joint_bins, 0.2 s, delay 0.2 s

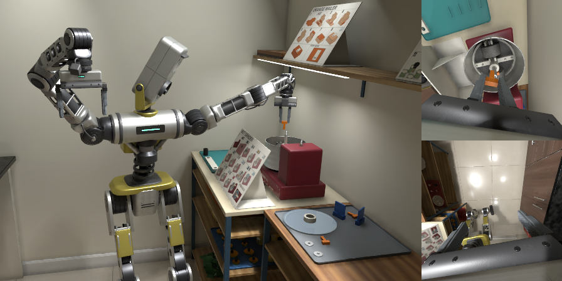R joints -22 147 46 69 -42 112 -156, 403 -280 517, 0 0 -100, 0 -100 0, 110. L joints 156 65 40 42 69 104 22, -21 741 323, 11 -5 -99, 63 78 3, 28. Torso joints 417. Base. Camera 1558 -384 749, -88 39 -27, 40 91 2

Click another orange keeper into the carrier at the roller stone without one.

128 128 128 128 128 128 128 255 123 130 133 135 132 124 154 60 128 128 128 128
